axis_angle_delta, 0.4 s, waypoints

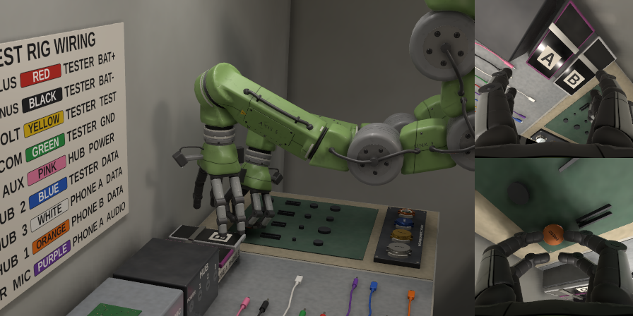R 526 168 823, 3 29 -96, -99 14 1, 27, tips 18 -21 131, 18 21 131, -18 14 128, -18 -14 128. L 434 357 932, 1 0 -100, 88 -48 1, 126, tips 18 74 147, 18 -74 147, -18 -74 147, -18 74 147. Base. Camera -363 1279 1412, 61 -74 -29, -77 -64 2

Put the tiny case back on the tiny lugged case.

right position: -8.3 -11.6 2.5; rotation: -0.99 0.11 0.03 8.7; gripper: 1.2; thumb: 0.0 0.5 -0.2; index: 0.0 -0.7 -0.3; middle: 0.0 0.0 0.0; ring: 0.0 0.0 0.0
left position: 0.0 0.0 0.0; rotation: 0.13 -0.99 0.01 0.1
base: 0.0 0.0 0.0
